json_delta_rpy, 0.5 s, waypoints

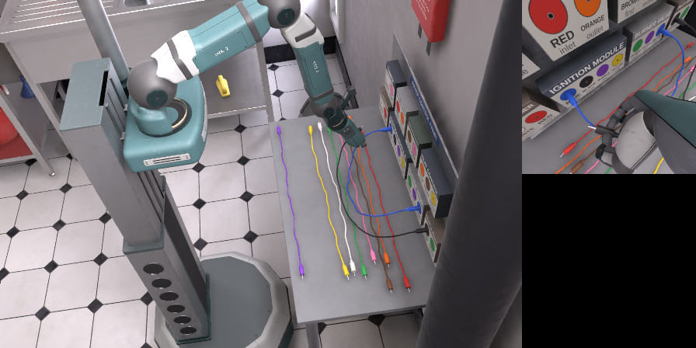R 575 164 135, 22 67 -70, 41 -72 -56, 1, tips 18 34 106, 19 57 107, 6 45 63. Camera 324 -976 1359, -4 64 -76, 99 -9 -13

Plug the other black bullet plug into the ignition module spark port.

{"arm": {"position": {"x": 68.7, "y": -25.8, "z": -20.6}, "rotation": {"roll": 3.7, "pitch": 10.4, "yaw": -22.4}, "grip": 0.00, "thumb": {"thumb_x": 0.4, "thumb_y": 7.8, "thumb_z": -3.9}, "index": {"index_x": 1.1, "index_y": -7.0, "index_z": -3.1}, "middle": {"middle_x": 0.0, "middle_y": -0.3, "middle_z": 0.4}}}
